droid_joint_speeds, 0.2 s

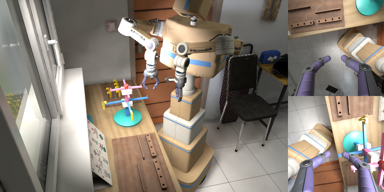R joints 108 10 -111 117 -67 8 -113, 306 -120 300, 0 -1 -100, 61 -79 1, 30, tips 0 -23 146, 0 23 146. L joints 114 12 -108 105 -71 18 -133, 356 120 349, 0 -1 -100, -72 -70 0, 27, tips 0 22 146, 0 -22 147. Torso joints 605. Base. Camera 1419 688 1177, -65 -51 -57, -61 79 -1

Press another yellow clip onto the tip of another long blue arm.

[0.00, 0.00, 0.00, 0.01, 0.00, 0.00, 0.01, 0.76, 0.000, 0.000, 0.000, 0.000, 0.000, 0.000, 0.00, 0.00, 0.00, 0.02, 0.00, 0.00, 0.01, 0.78, 0.000, 0.000, 0.000, 0.000, 0.000, 0.000, 0.000, 0.000, 0.000, 0.00]
